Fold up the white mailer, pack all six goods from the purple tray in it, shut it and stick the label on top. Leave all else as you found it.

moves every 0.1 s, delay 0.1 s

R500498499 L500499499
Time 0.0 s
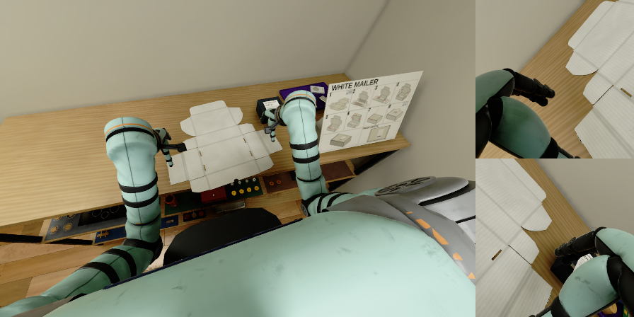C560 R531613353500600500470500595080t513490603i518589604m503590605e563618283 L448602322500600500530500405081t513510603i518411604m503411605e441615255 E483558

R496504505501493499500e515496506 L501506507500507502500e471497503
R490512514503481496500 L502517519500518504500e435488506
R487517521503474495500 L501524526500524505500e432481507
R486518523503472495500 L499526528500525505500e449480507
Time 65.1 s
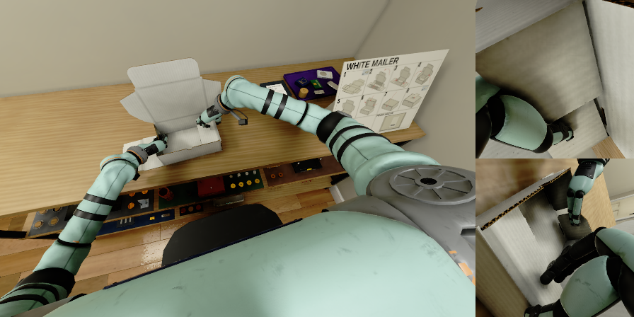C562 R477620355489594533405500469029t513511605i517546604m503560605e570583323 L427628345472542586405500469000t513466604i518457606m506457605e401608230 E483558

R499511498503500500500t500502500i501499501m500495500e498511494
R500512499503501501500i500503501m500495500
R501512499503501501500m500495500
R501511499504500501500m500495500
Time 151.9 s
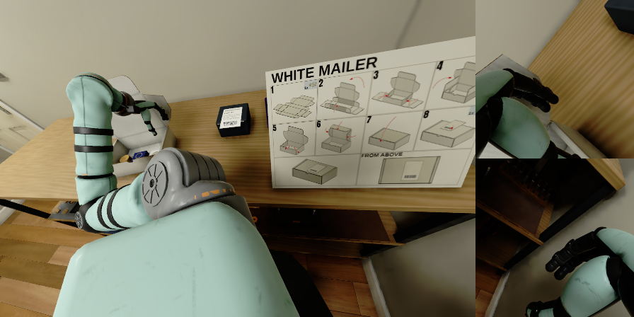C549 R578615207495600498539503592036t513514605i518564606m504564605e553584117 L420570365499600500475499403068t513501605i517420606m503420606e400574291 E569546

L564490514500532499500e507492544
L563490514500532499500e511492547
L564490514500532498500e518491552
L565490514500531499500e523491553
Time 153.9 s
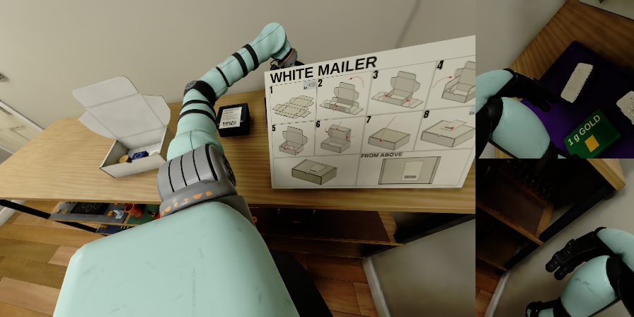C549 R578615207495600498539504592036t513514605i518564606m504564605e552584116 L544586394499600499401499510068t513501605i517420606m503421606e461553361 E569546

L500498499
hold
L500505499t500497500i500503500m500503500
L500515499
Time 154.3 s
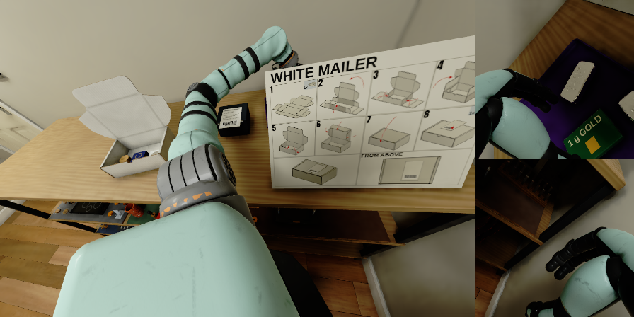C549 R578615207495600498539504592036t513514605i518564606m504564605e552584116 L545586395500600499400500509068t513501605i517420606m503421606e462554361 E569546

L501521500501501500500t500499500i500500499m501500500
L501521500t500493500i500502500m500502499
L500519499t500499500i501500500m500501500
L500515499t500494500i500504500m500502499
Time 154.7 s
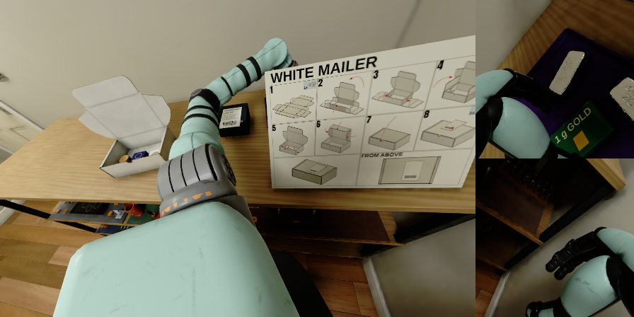C549 R578615207495600498539504592036t513514605i518564606m504564605e552584116 L546595395500600500401500510063t513498605i517423605m503423605e462559360 E569546

L500509498t500503500i500500499m500499500
L499503499i500499500m500499500
Li500498500
hold
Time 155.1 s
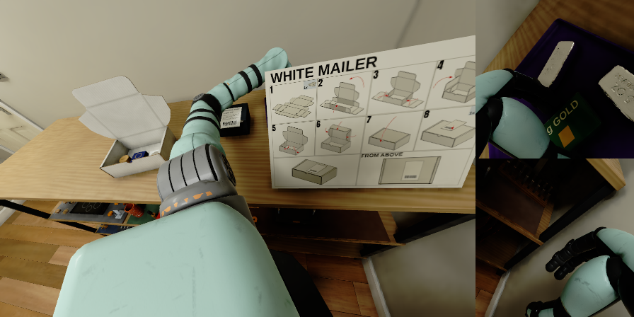C549 R578615207495600498539504592036t513514605i518564606m504564605e552584116 L546600395500600500401500510060t513497605i518424605m503423605e463562360 E569546

hold
Lt500496500i500505500m500505500
hold
Li500505500m500505500
Lt500496500i500505500m500505500
Li500505500m500505500
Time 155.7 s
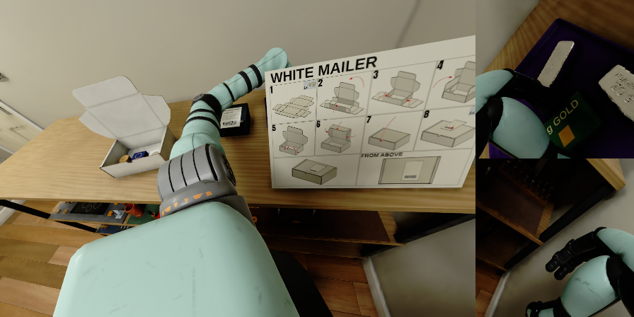C549 R578615207495600498539504592036t513514605i518564606m504564605e552584116 L546600395500600500401500510055t513495605i518428605m503427605e463562360 E569546

Lt500497500i500505500m500505500
Lt500496500i500505500m500505500
Li500505500m500505500
Lt500496500i500505500m500505500
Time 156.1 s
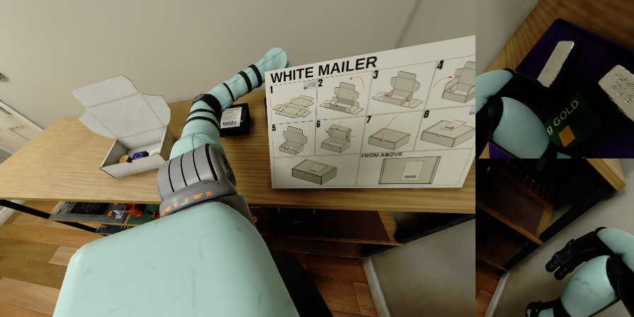C549 R578615207495600498539504592036t513514605i518564606m504564605e552584116 L546600395500600500401500510046t513491605i518433605m503433605e463562360 E569546

Lt500501500i500505500m500505500
Lt500496500i500503500m500501500
Lt501484498i500508498m500503499
Lt501473494i500514496m500506498
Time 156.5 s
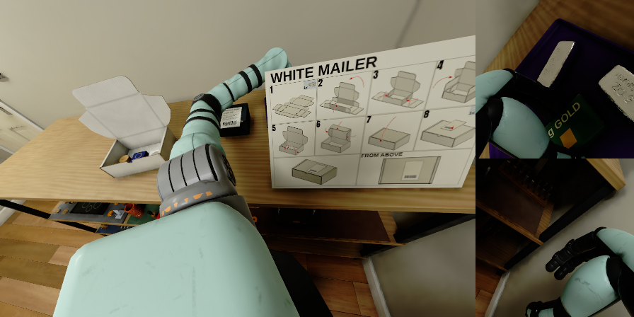C549 R578615207495600498539504592036t513514605i518564606m504564605e552584116 L546600395500600500401500510042t513491605i518437606m503437605e463562360 E569546

Lt502472493i500517495m500508497
L499493499t502471492i499519495m500511497
L499482499t502472493
L498470498
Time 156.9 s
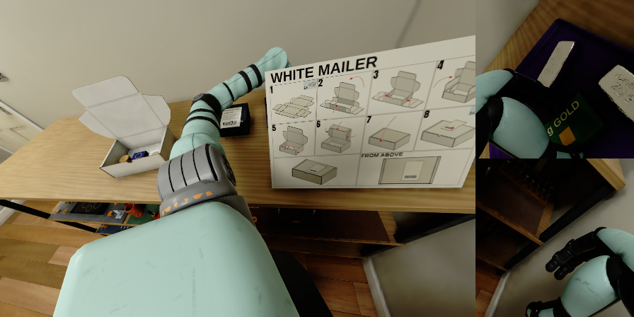C549 R578615207495600498539504592036t513514605i518564606m504564605e552584116 L546599395500600500401500510038t513488604i518437605m503436605e462562360 E569546

L494460497500501500500
L483455494500503500500
L469454489500505500500
L458456485500507500500e470484493
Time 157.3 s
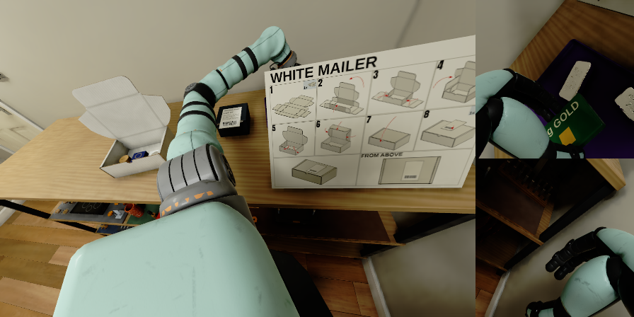C549 R578615207495600498539504592036t513514605i518564606m504564605e552584116 L542584394500600500401500512038t513488605i517437605m503437605e459552360 E569546

L452458483499507500500
L449463483
L446470483499499501500
L443480484499493501500
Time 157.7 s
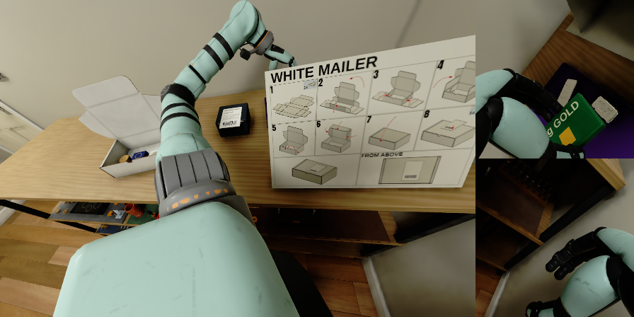C549 R578615207495600498539503592036t513514605i518564606m504564605e552584116 L523566387502600501402501520038t513488605i517438605m503437605e445550356 E569546

L441489486499487501500
L438497486499481502500
L436505487499475502500
L434510487499472501500e458524457
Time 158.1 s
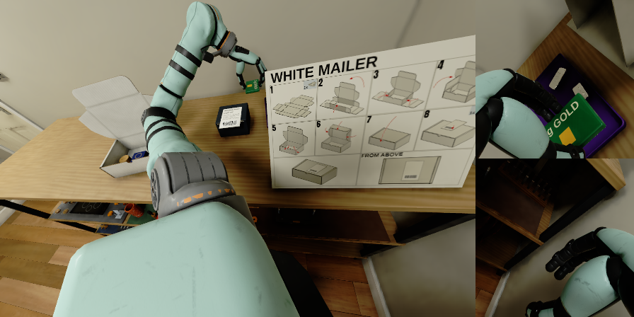C549 R578615207495600498539504592036t513514605i518564606m504564605e552584116 L497561381501600501400501501038t513488605i517438605m503437605e427558345 E569546

L433513487499470501500
L434513487499469501500
L434513487499470500500e471518446
L434513487499470500500e478517447
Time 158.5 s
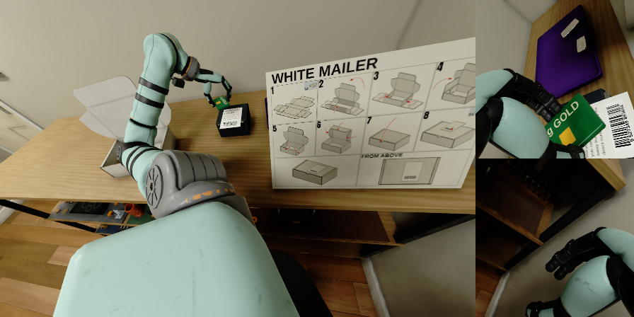C549 R579615207495600498539504592036t513514605i518564606m504564605e553584117 L469567376501600501409501458038t513488605i517438605m503437605e411569324 E569546

L434512487499469501500e483514448
L433510486499468501500e488512450
L433509485499468501500e492508454
L433508485499467501500e495507457
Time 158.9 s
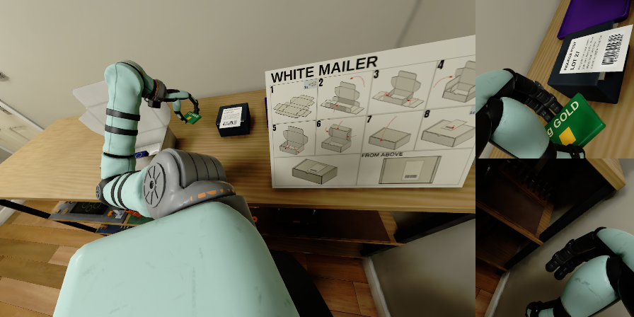C549 R578615207495600498539504592036t513514605i518564606m504564605e553584117 L440572370501600501438501421038t513488605i517438605m503437605e403576302 E569546

L433507485500466500500e498505461
L435507484500467500500e501506468
L438508484499469501500e503507476
L449516488499474501500
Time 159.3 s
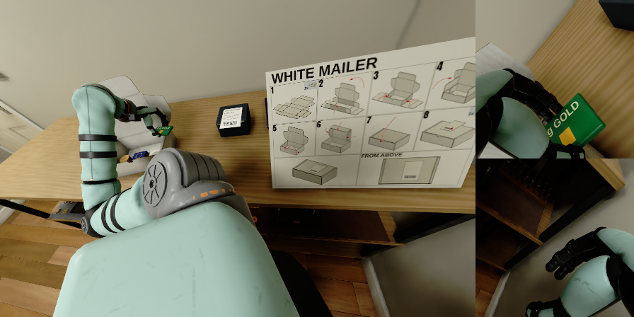C549 R579615207495600498539503592036t513514605i518564606m504564605e553584117 L412576364501600501483501401038t513488605i517438605m503437605e402579286 E569546

L467526492500483501500
L482535495500490501500t501472493
L493540498e521532498
L498535500e521530501
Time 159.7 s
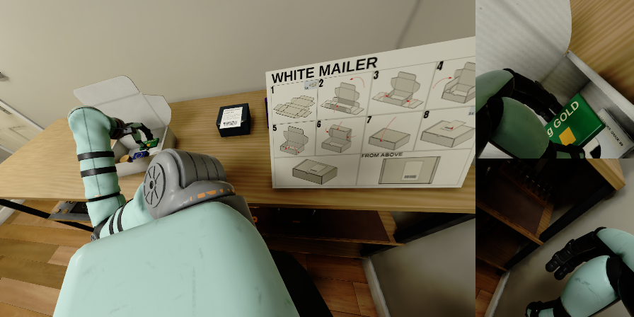C549 R579615207495600498539503592036t513514605i518564606m504564605e553584117 L396587360501600501511501401038t513488605i517438605m503437605e407587280 E569546

L500524500e515520501
L500513499
hold
hold
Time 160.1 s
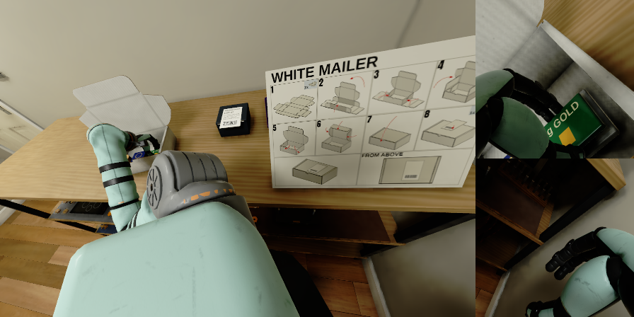C549 R578615207495600498539504592036t513514605i518564606m504564605e553584117 L396598360500600501512501401038t513488605i517438605m503437605e414596280 E569546

L499500500
hold
Lt500485498i500509499m501505499
Lt500499500i500500501m500501500
L499499500t500501500i500499500m500499500
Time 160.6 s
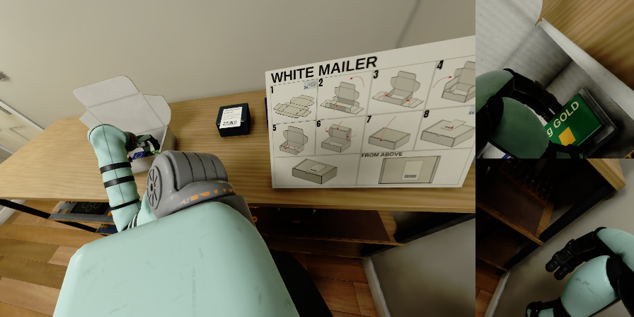C549 R578615207495600498539503592036t513514605i518564606m504564605e553584117 L396598360500600501512501401039t513488605i517437605m503437605e414596280 E569546

Lt500501500i500498500m500498500
Lt500501500i500498500m500498500
Lt500502500i500497500m500497500
Lt500506500i500491500m500492500
Lt500504500i500490500m500493500
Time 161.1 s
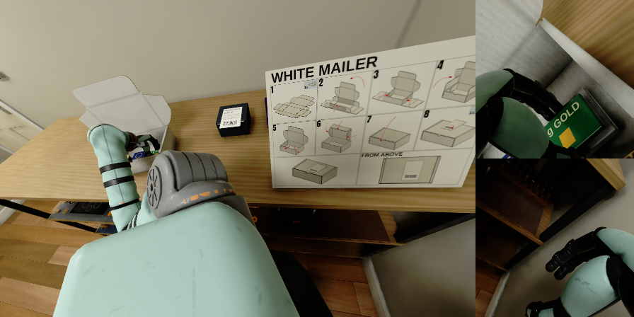C549 R578615207495600498539503592036t513514605i518564606m504564605e553584117 L396598360500600501512501401044t512491605i517435605m503434605e414596280 E569546

Lt500502500
Li501499500
Lt500499500
L500498500
L500493500i500501500
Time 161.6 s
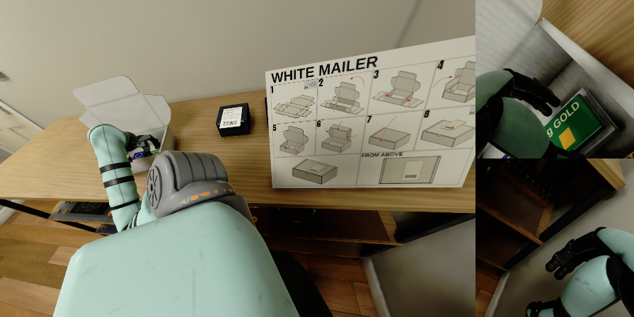C549 R578615207495600498539503592036t513514605i518564606m504564605e553584117 L396598360500600501512501401055t512495605i518427606m503427605e414596280 E569546

L499486500
L499473499
L500454499e476464503
L509448501500505500500e476461505
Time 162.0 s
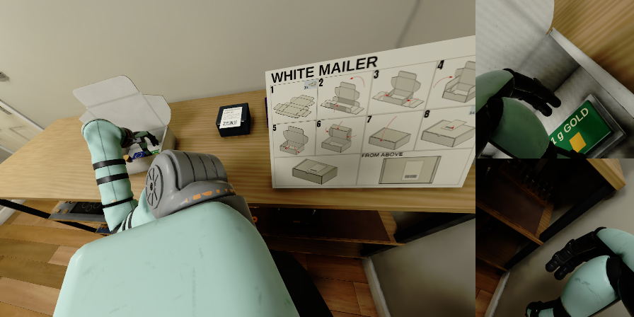C549 R578615207495600498539504592036t513514605i518564606m504564605e553584117 L396592360500600500512500401054t512494605i518427606m503427605e410591279 E569546

L523456504500512500500e481465507
L538470508500519500500e488476512
L553483511500527499500e494487518
L561491512500532499500e498494524
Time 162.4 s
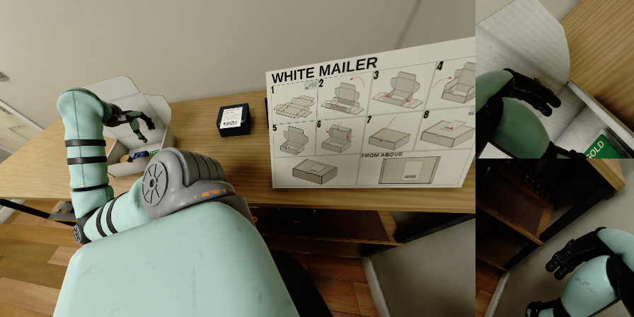C549 R578615207495600498539503592036t513514605i518564606m504564605e553584117 L406573362499600500495500400054t512494605i518427606m503427605e401576283 E569546

L564493512500533499500e501497532
L564494512500533499500e503496537
L565494513500533499500e506496542
L565493513500533499500e510495547
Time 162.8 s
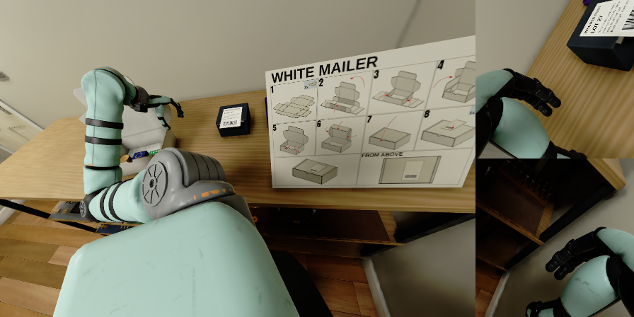C549 R578615207495600498539504592036t513514605i518564606m504564605e553584117 L433570367499600500449500414054t512494605i518427606m503427605e401573296 E569546

L564493512500533499500e515494550
L565493512501533499500e521492553
L565493512501533499500e527492554
L565495511501533499500e534494553
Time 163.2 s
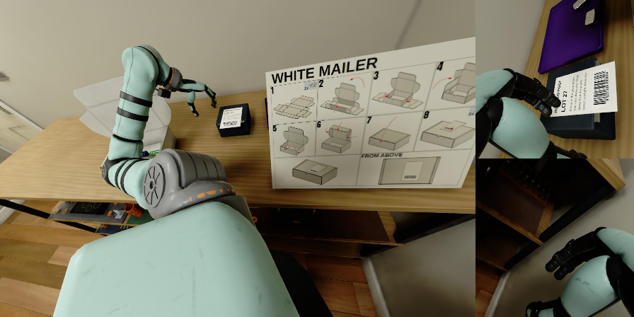C549 R578615207495600498539504592036t513514605i518564606m504564605e553584117 L462568373499600500414499449054t512494605i518427606m503427605e407569318 E569546

L564497510501532499500
L564500509501530499500
L564503507501529498500
L565505506501526498500e547493536
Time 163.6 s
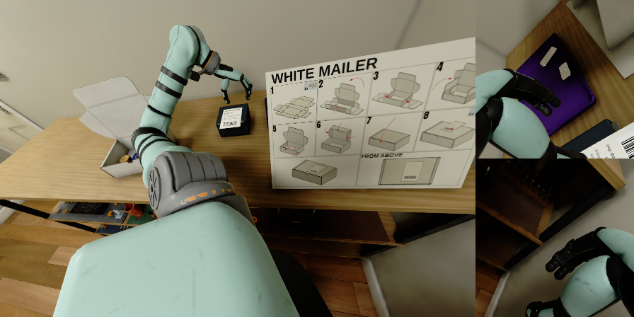C549 R579615207495600498539504592036t513514605i518564606m504564605e553584117 L491568378499600500400499496054t512494605i518427606m503427605e423565340 E569546

L565508505501522499500
L565509504501513499500
L564509503501502498500
L564509503502490498500
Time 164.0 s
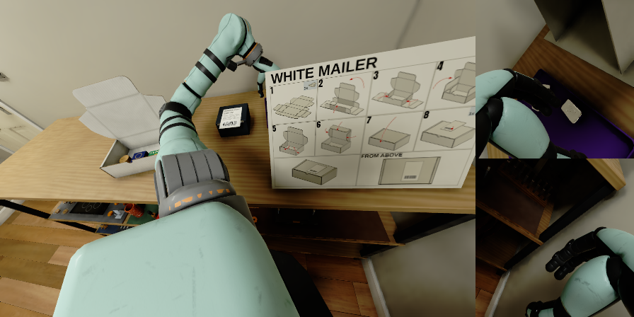C549 R578615207495600498539504592036t513514605i518564606m504564605e552584116 L519572380498600499404499527054t512494605i518427606m503427605e443558354 E569546

L564509504502480498500e535489512
L564510504501474498500e539491511
L564510504501471497500e542496509
L555514503502474497500e540507506
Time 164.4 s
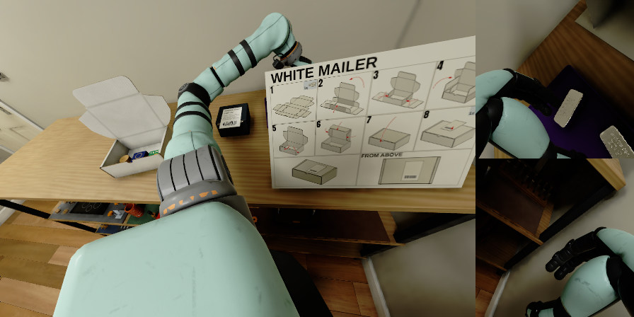C549 R578615207495600498539504592036t513514605i518564606m504564605e552584117 L547577382497600499400497502054t512494605i518427606m503427605e459552360 E569546

L540521501502481497500
L523519500502489497500
L510508499
L502500499
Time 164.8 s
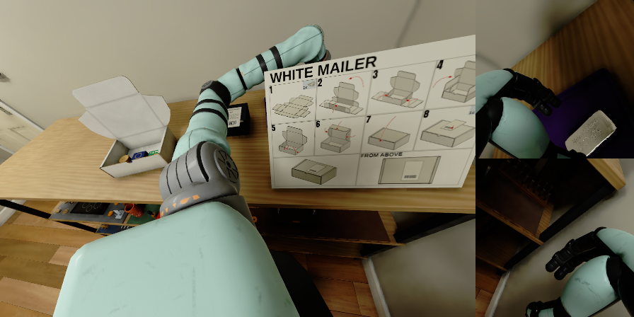C549 R578615207495600498539504592036t513514605i518564606m504564605e552584116 L565586383499600499404499472054t512494605i518427606m503427605e472556362 E569546

hold
hold
L500510500t500499500i500501500m500501500
L499521501500501500500t501491500i500506500m500504500
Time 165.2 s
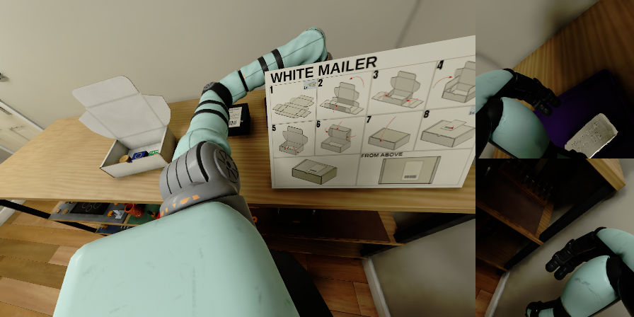C549 R578615207495600498539504592036t513514605i518564606m504564605e552584116 L566586383500600500404500472054t512494605i518427606m503427605e473556362 E569546

L498523502t500498500i500502500m500501500
L499519501t501489499i500507499m500504499
L499516500t500504500i500497500m500499500
L499512499
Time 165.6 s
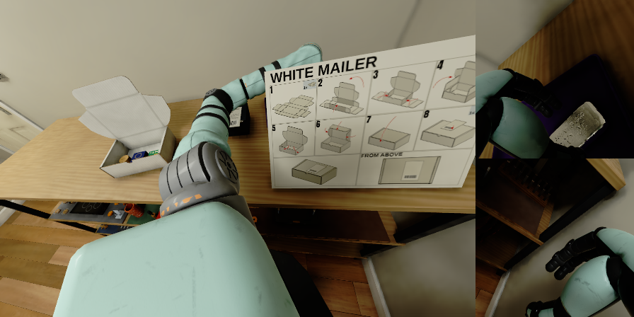C549 R578615207495600498539504592036t513514605i518564606m504564605e552584116 L566596384500600500404500473045t513489605i518432605m503430605e472562361 E569546

L499506499
L499501499
hold
hold
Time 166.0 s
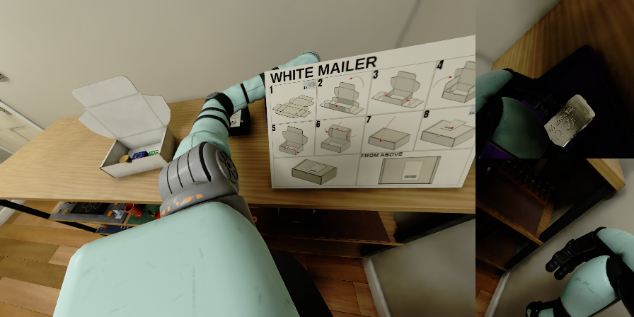C549 R578615207495600498539504592036t513514605i518564606m504564605e552584116 L566600384500600500404500473052t513493605i518428606m503429605e472564361 E569546

Lt500498500i500502500m500503500
Lt500496500i500504500m500505500
Li500504500
Lt500496500i500504500m500505500
Lt500496500i500505500m500505500
Lt500496500i500505500m500505500
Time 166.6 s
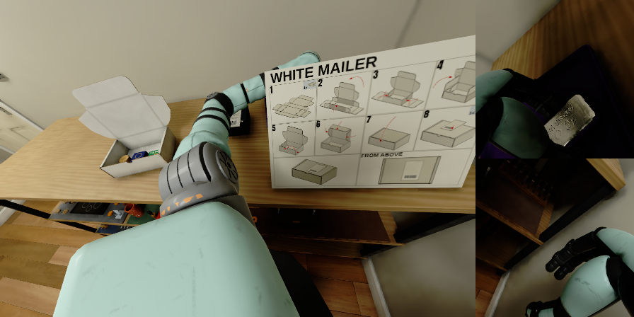C549 R578615207495600498539504592036t513514605i518564606m504564605e552584116 L566600384500600500404500473044t513489605i518432606m503434605e472563361 E569546

Lt500496500i500505500m500505500
Lt500496500i500506500m500505500
Lt500495500i500506500m501500500
Lt500495500i500506500m500499500
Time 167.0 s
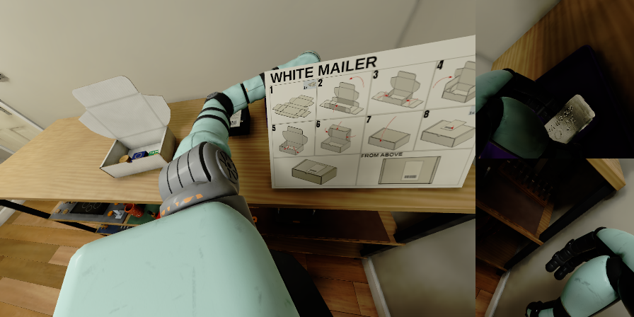C549 R578615207495600498539504592036t513514605i518564606m504564605e552584116 L566600384500600500404500473034t513485605i518439606m503439605e472563361 E569546

Lt500495499i500504499m500502499
Lt501485496i499510497m500507498
Lt502476492i499517494m500510497
Lt502473491i499518494
L499496499t502473491i500519494m500509497
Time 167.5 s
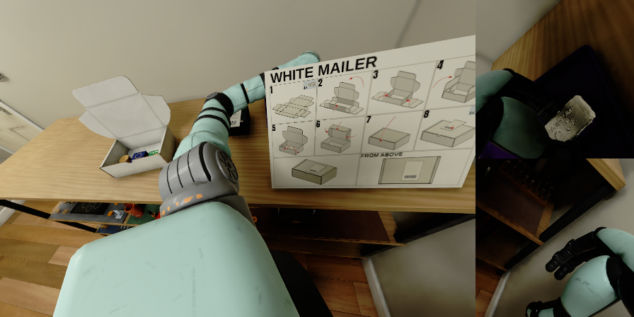C549 R578615207495600498539504592036t513514605i518564606m504564605e552584116 L565600384500600500404500473029t513483604i517441605m503441605e472564361 E569546

L499488499
L499476499
L496465498500502500500
L489458497500504500500
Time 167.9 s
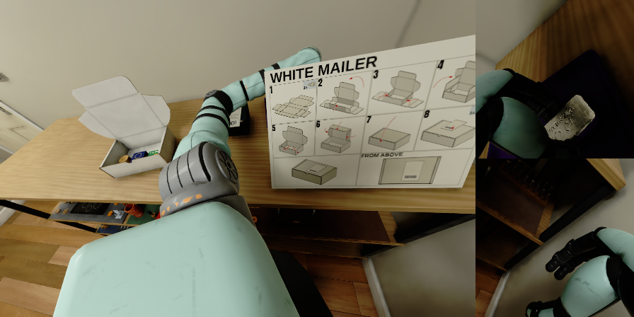C549 R578615207495600498539504592036t513514605i518564606m504564605e552584116 L565596384500600500404500473028t513482604i519442605m503441605e472561361 E569546

L474459495500511500500
L458463493500519500500e468479497
L447466491499524500500e464488494
L442469490499525501500e465498492
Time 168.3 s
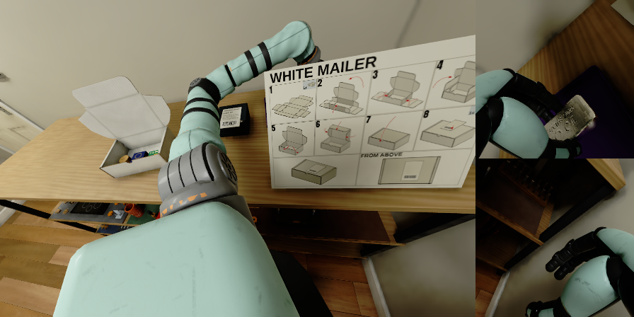C549 R578615207495600498539504592036t513514605i518564606m504564605e552584116 L555580383500600501401501489028t513482604i519442605m503441605e462551361 E569546

L441472490500523501500
L441475490500518501500
L440481490499510501500
L438486491499501502500
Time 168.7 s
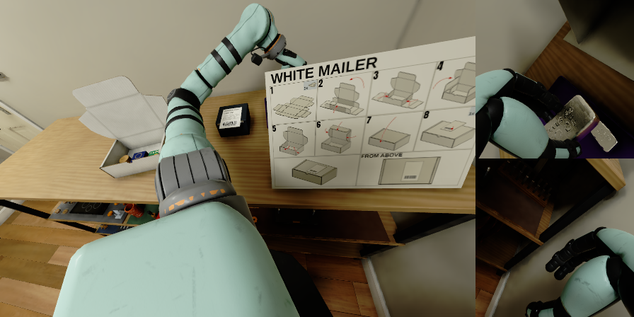C549 R578615207495600498539504592036t513514605i518564606m504564605e552584116 L529568379501600501402501522028t513482604i519442605m503441605e447554357 E569546

L437492492499491502500
L436498492499483502500
L435503493499476501500e456522464
L434506493499471501500e458523458
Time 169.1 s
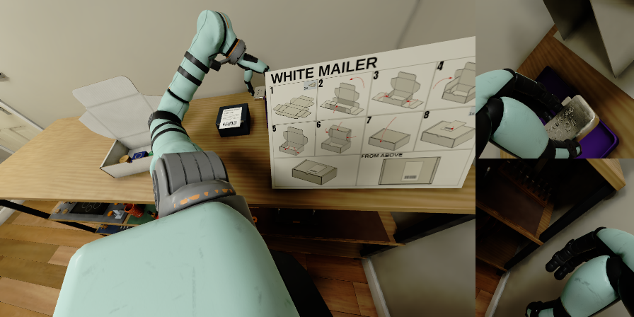C549 R578615207495600498539504592036t513514605i518564606m504564605e552584116 L502566375501600500401501511028t513482604i519442605m503441605e430562346 E569546

L434508493499469502500
L434508493499469502500
L434507493500469501500t504473491i498518494e470512450
L434507493500469501500e477513451
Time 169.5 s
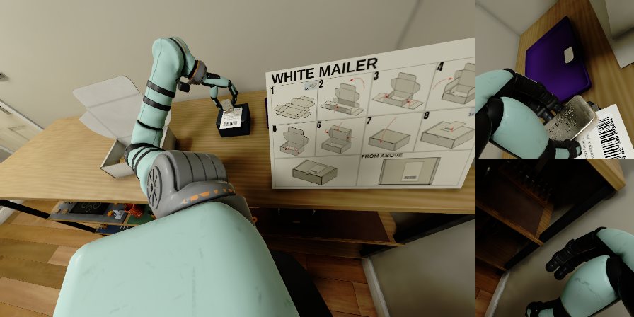C549 R579615207495600498539504592036t513514605i518564606m504564605e553584117 L474570373501600500406501466028t513482604i519442605m503441605e413572326 E569546

L434506492499468501500e481510451
L434505491499468501500e485507453
L434504489500468501500e489505455
L433504487500467501500e492504456
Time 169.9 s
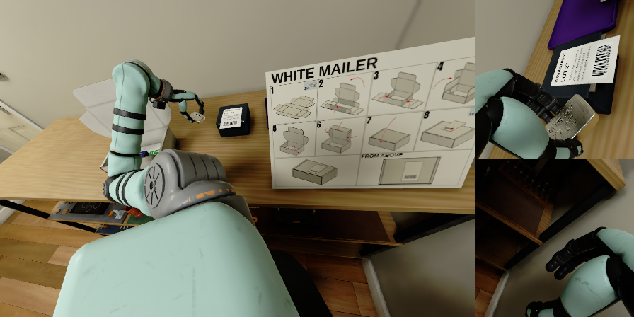C549 R579615207495600498539504592036t513514605i518564606m504564605e553584117 L445573370501600500432501427028t514482604i517442605m503442605e404577305 E569546

L433503486500467501500e495503460
L434502486499467501500e497501467
L436503486499468501500e500504473
L441506487500470501500t501473491
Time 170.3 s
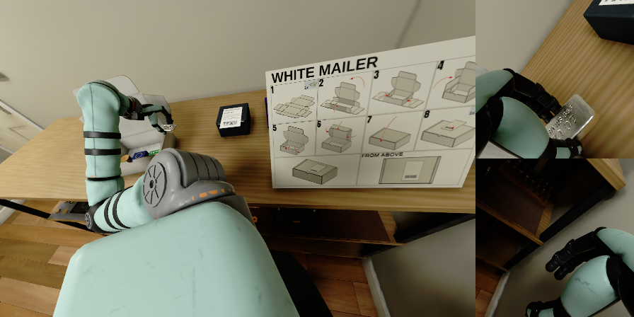C549 R578615207495600498539504592036t513514605i518564606m504564605e553584117 L417575364501600500475500403028t514482604i517442605m503442605e402579288 E569546

L455515490500477501500
L470525493500485501500
L485533496500492501500e518530497
L495536498e522533500
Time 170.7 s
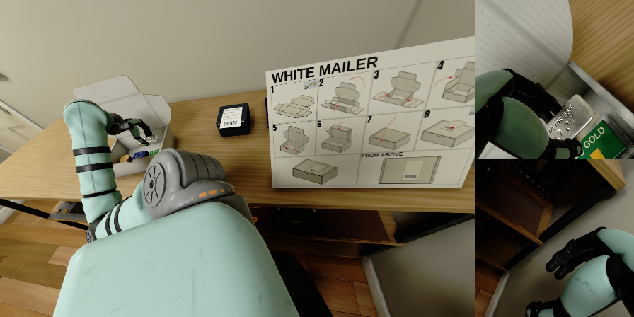C549 R578615207495600498539503592036t513514605i518564606m504564605e553584117 L397583360501600500509500400028t514482604i517442605m503442605e405584281 E569546

L499528499
L500517499
L500507499
hold
